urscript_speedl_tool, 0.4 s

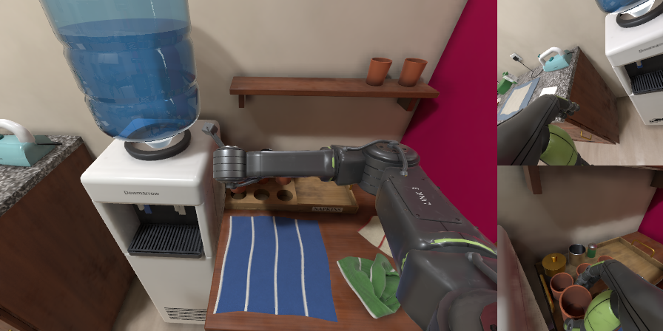R -29 441 519, -33 85 41, 77 -1 64, 46, tips 15 14 124, 24 76 125, 7 76 125, -10 42 56, -22 42 51. L -440 299 138, 0 100 0, 47 0 -88, 96, tips 15 12 123, 21 -106 124, 4 -106 125, -13 -107 122, -28 -104 102. Base. Head -28 38. Camera 554, 0 62 79, 100 0 0

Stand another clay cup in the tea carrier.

speedl(in_tool([-0.008, -0.001, 0.014, 0.00, 0.00, 0.00]), a=5) # right
rq_move(170) # right
set_thumb([0.000, 0.000, 0.000]) # right
set_index([0.000, 0.000, 0.000]) # right
set_middle([0.000, 0.000, 0.000]) # right
set_ring([0.000, 0.000, 0.000]) # right
set_little([0.000, 0.000, 0.000]) # right
speedl(in_tool([0.000, 0.000, 0.000, 0.00, 0.00, 0.00]), a=5) # left
rq_move(0) # left
set_thumb([0.000, 0.000, 0.000]) # left
set_index([0.000, 0.000, 0.000]) # left
set_middle([0.000, 0.000, 0.000]) # left
set_ring([0.000, 0.000, 0.000]) # left
set_little([0.000, 0.000, 0.000]) # left
set_base([0.000, 0.000, 0.000])
set_head([0.00, 0.00])
